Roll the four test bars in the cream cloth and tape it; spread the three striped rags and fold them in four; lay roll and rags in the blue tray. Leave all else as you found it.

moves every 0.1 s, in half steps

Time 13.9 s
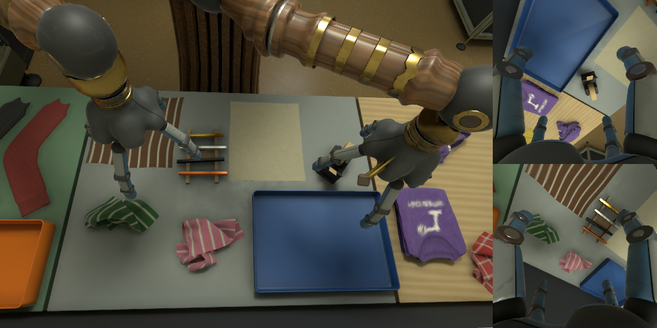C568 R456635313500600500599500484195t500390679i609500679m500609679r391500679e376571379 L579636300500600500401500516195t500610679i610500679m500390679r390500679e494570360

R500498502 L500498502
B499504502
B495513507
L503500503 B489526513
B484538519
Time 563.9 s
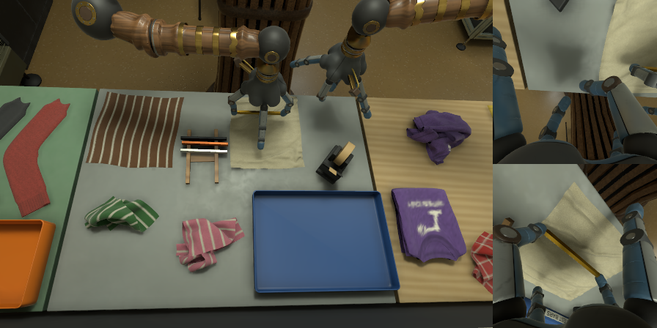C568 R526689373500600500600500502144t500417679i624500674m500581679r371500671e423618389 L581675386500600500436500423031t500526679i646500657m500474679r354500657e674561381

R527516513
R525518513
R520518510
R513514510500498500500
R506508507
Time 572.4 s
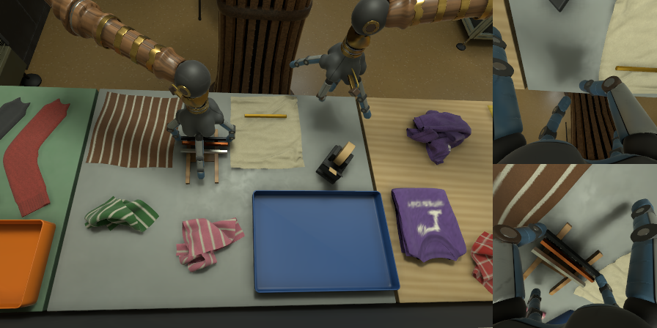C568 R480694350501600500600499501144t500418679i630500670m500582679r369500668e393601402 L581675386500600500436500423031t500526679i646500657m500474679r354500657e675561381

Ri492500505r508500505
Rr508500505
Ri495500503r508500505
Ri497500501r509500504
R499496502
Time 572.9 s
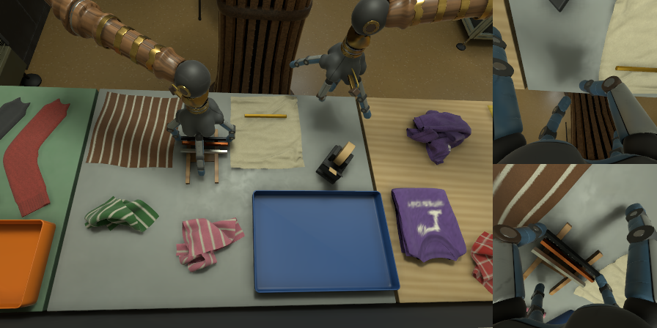C568 R480694350501600500600499501144t500418679i622500674m500581679r381500675e392601403 L581675386500600500436500423031t500526679i646500657m500474679r354500657e675561381

R500486504i498500501r505500502
R504474506i496500502
R506470507
R510472508
R520480510
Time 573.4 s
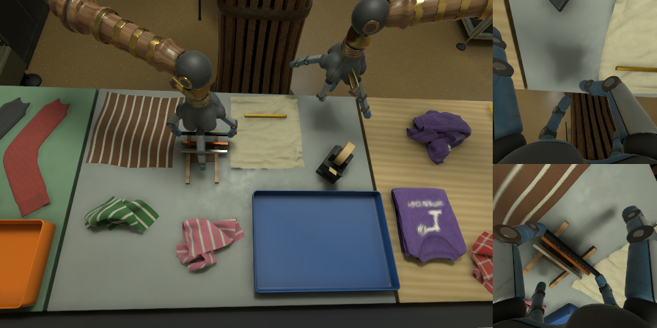C568 R481689351500600499600500501144t500417679i619500676m500581679r384500677e392599402 L581675386500600500436500423031t500526679i646500657m500474679r354500657e675561381

R531488515i498500501m500480499
R545492523
R558492528
R569494533
R578496537
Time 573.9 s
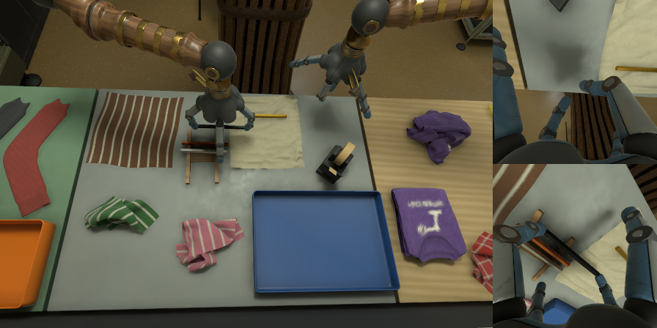C568 R497686358500600499600500501144t500417679i617500677m500581679r384500677e399604397 L581675386500600500436500423031t500526679i646500657m500474679r354500657e675561381

R582496538500498500500
R582496538
R578496537
R573496532
R562496528
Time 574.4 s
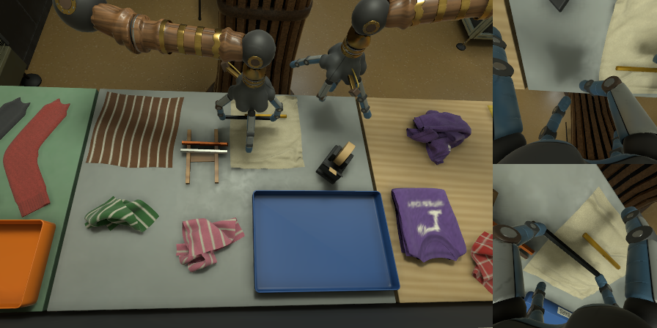C568 R518686367500600500600500502144t500417679i617500677m500581679r384500677e415613390 L581675386500600500436500423031t500526679i646500657m500474679r354500657e674561381

R551498523
R540504519
R534510516499498497500
R530516512
R528520511
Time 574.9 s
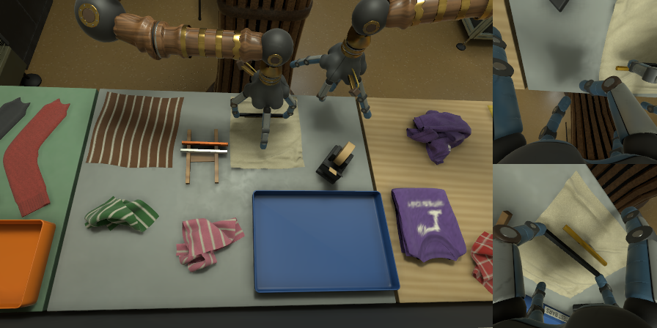C568 R528689371501600499600499503144t500417679i617500677m500581679r384500677e424618388 L581675386500600500436500423031t500526679i646500657m500474679r354500657e675561381

R523524512
R520526510500498500500
R515522506
R510516506
hold
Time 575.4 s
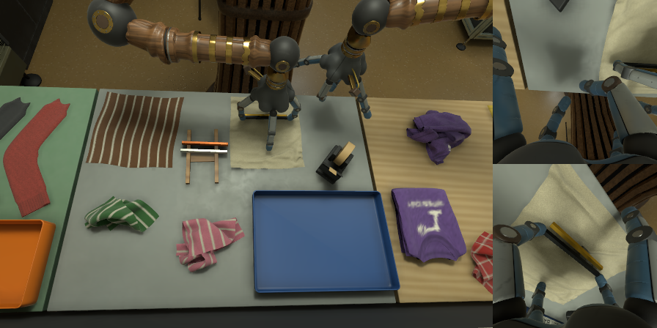C568 R533695373500600500600500503144t500417679i617500677m500581679r384500677e430621388 L581675386500600500436500423031t500526679i646500657m500474679r354500657e675561381

R499500502
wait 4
R497500501
hold
hold
hold
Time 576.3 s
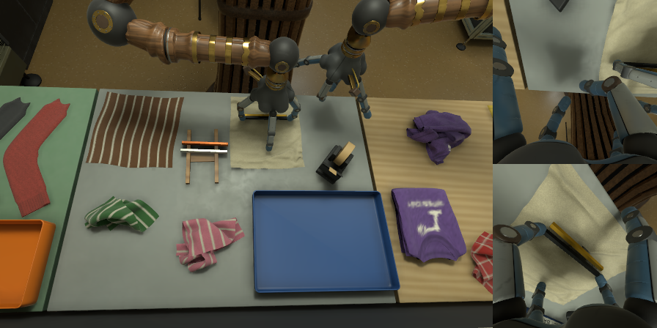C568 R533695372501600500600499503144t500417679i617500677m500581679r384500677e430621388 L581675386500600500436500423031t500526679i646500657m500474679r354500657e675561381

R497500503500502500500
R497504503
R497508503
R498506504
R499502502
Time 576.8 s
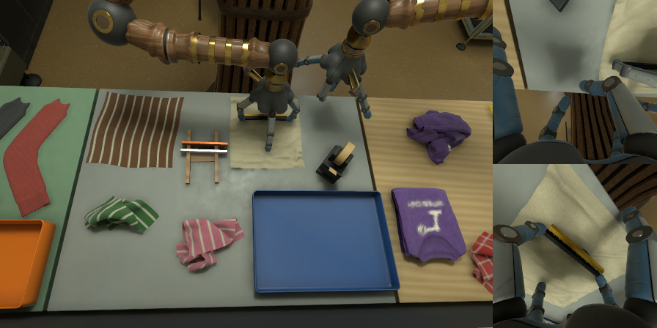C568 R533697373500600500600500503144t500417679i617500677m500581679r384500677e430621389 L581675386500600500436500423031t500526679i646500657m500474679r354500657e675561381

hold
R497498501
hold
Rt500515499
Rt500509500i507500496m500487500r492500497
Rt500499500i520500488m500500501r483500491
Rt500492500i520500488m500509500r478500487
Rt500491500i516500489m500510499r484500489
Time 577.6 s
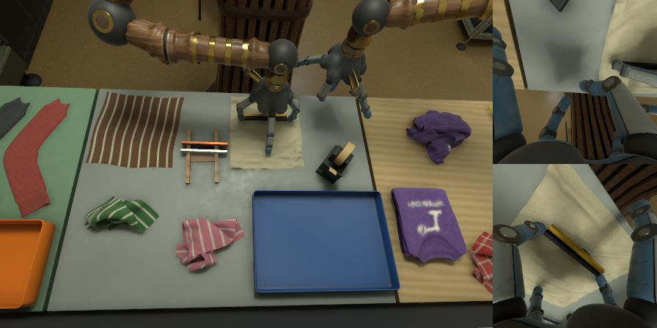C568 R533697373500600500600500503150t500415679i633500668m500584680r368500669e430621389 L581675386500600500436500423031t500526679i646500657m500474679r354500657e675561381

Ri513500490m500509499r486500489
Rt500498500m500504499
Rm500501500r494500495
hold
hold
hold
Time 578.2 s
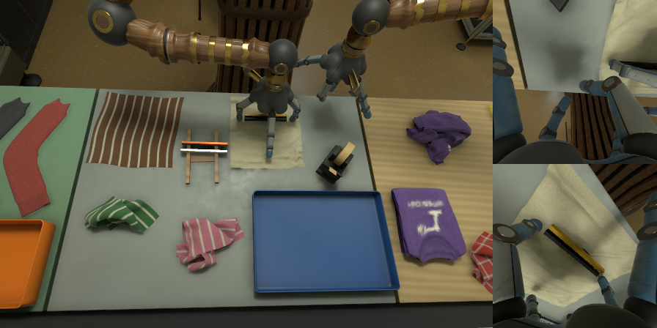C568 R533697373500600500600500503164t500408679i646500658m500592679r354500658e430621389 L581675386500600500436500423031t500526679i646500657m500474679r354500657e675561381

R497488501
R497476501
R496470498
R494470498
R485476494500502500500
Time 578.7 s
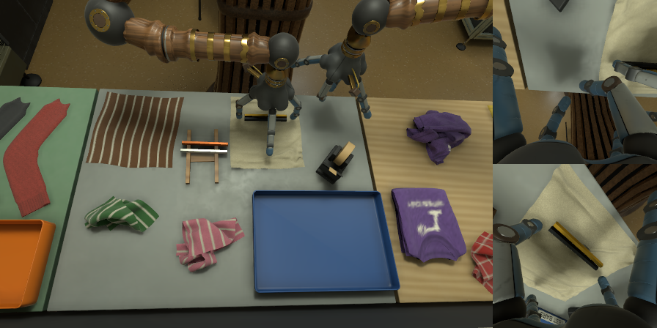C568 R532692372500600500600500503164t500408679i646500658m500592679r354500658e429620388 L581675386500600500436500423031t500526679i646500657m500474679r354500657e675561381

R474484489
R456488480
R439488470
R427490463
R415492458
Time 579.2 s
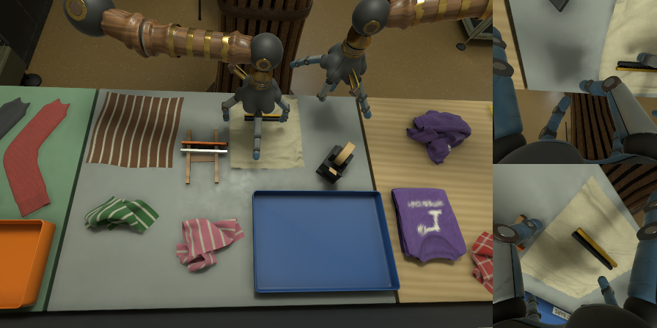C568 R519688365501600499600499502164t500408679i646500658m500592679r354500658e417614390 L581675386500600500436500423031t500526679i646500657m500474679r354500657e675561381

R410492456
R410492456
R414494456
R418494457
R428496464
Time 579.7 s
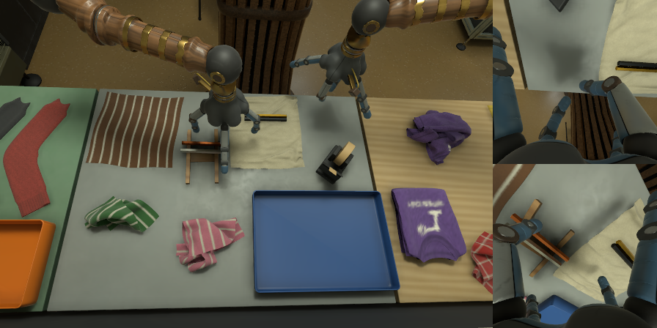C568 R495686353501600500600499502164t500408679i646500658m500592679r354500658e400604395 L581675386500600500436500423031t500526679i646500657m500474679r354500657e675561381

R441498469500502500500
R452502474
R459508479499502502500
R470512483
R479516489
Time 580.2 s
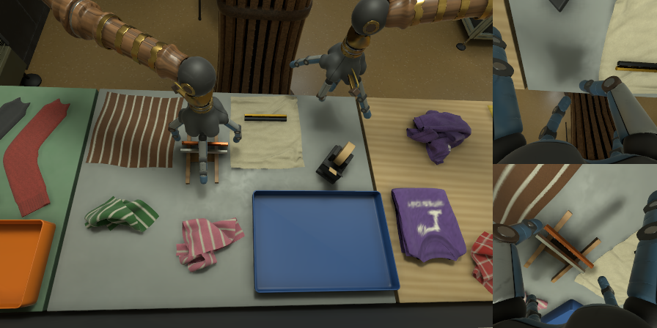C568 R483688346500600500600500501164t500408679i646500658m500592679r354500658e394600399 L581675386500600500436500423031t500526679i646500657m500474679r354500657e675561381

R489518495
R497516501
R499516502
R499516502
R502514501
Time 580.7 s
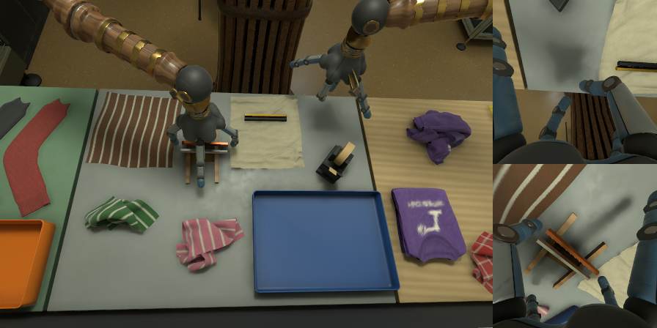C568 R481693345500600500600500500164t500408679i646500658m500592679r354500658e395601400 L581675386500600500436500423031t500526679i646500657m500474679r354500657e675561381

R502510501
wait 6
R501500503
hold
hold
hold
Rt500506500m500494500
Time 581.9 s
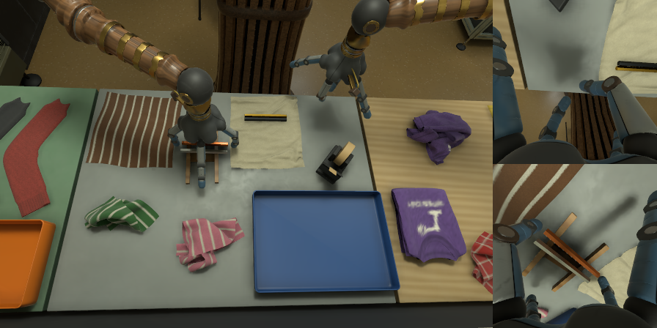C568 R482694345500600500600500500164t500408679i646500658m500592679r354500658e395602400 L581675386500600500436500423031t500526679i646500657m500474679r354500657e675561381

Rt500512500m500489500
Rt500511500m500488500
Rt500498500m500498500
Rt500500501i498500501m500494501r503500503
Rt500506501i494500505m500486501r507500506
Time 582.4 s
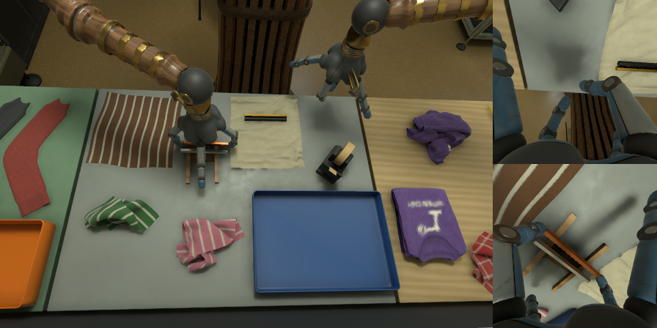C568 R482694345500600500600500500149t500415679i645500658m500584679r354500658e395602400 L581675386500600500436500423031t500526679i646500657m500474679r354500657e675561381

Rt500511500i492500506m500482500r507500506
Ri492500506r508500506
Rt500515499i492500506m500480499r508500506
Ri492500505r508500506
Ri492500505m500479499r508500505
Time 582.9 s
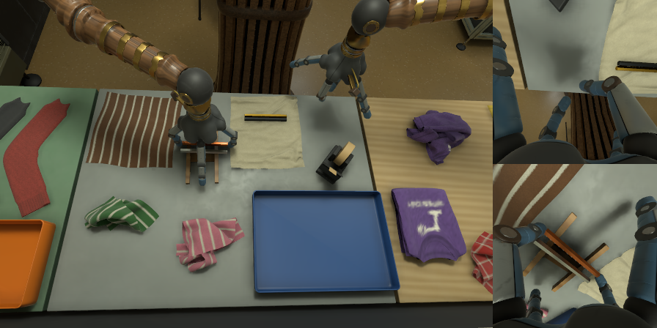C568 R482694345500600500600500500144t500417679i633500667m500581679r366500668e395602400 L581675386500600500436500423031t500526679i646500657m500474679r354500657e675561381

Ri492500505r508500505
Ri492500505r507500504
Ri492500505r508500504
Ri491500504
Ri493500504r506500503
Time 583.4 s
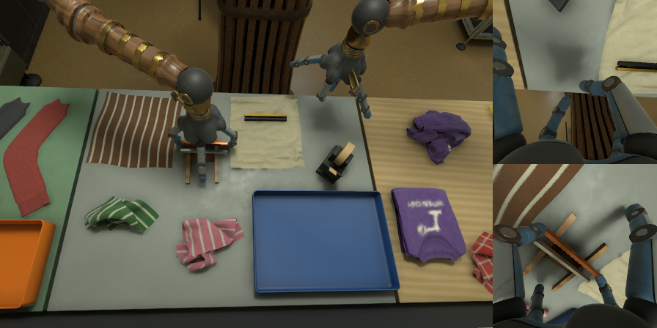C568 R482694345500600500600500500144t500417679i621500675m500581679r378500674e395602400 L581675386500600500436500423031t500526679i646500657m500474679r354500657e675561381

Ri495500502r506500503
R501490503
R503478503
R505470504
R508468508
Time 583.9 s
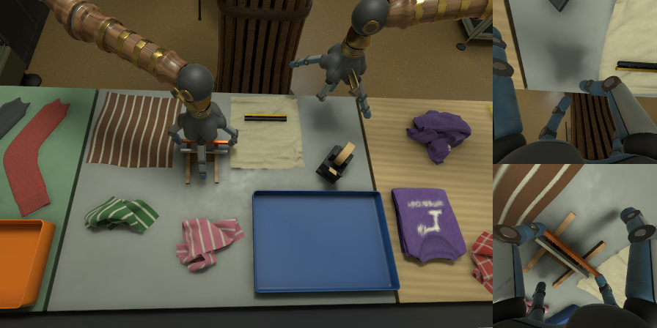C568 R482691345500600499600500500144t500417679i616500677m500581679r384500677e395601399 L581675386500600500436500423031t500526679i646500657m500474679r354500657e675561381

R512474512
R522484516
R536490523
R549494533500498500500
R561494541
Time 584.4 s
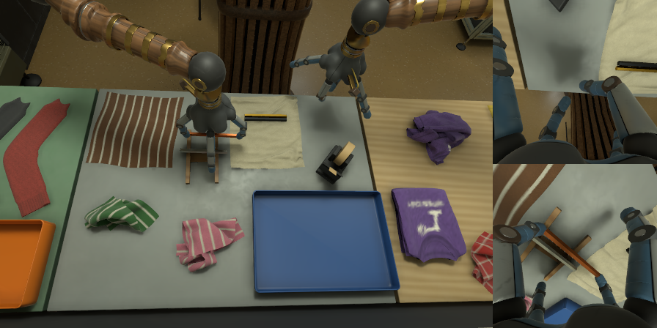C568 R490687350500600499600500501144t500417679i616500677m500581679r384500677e398603397 L581675386500600500436500423031t500526679i646500657m500474679r354500657e675561381

R570494546
R576494547
R579496550
R576496547500498500500
R572496545
